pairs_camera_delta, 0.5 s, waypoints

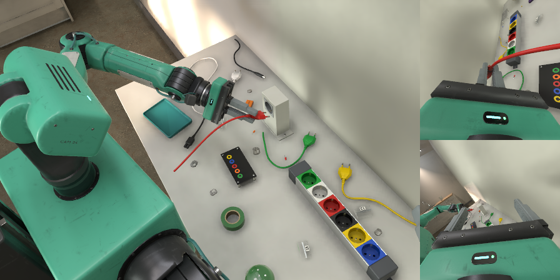R 371 118 586, 2 -73 68, 99 11 8, 110. L 107 -64 1017, 88 42 -19, -26 80 55, 12. Camera 944, -17 -62 -76

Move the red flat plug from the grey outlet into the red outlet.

R: position x=+0 y=+0 z=+0 rotation rx=+0.0 ry=+0.0 rz=+0.0 | L: position x=+39 y=+62 z=-71 rotation rx=-20.5 ry=-24.6 rz=+8.1 grip=-12
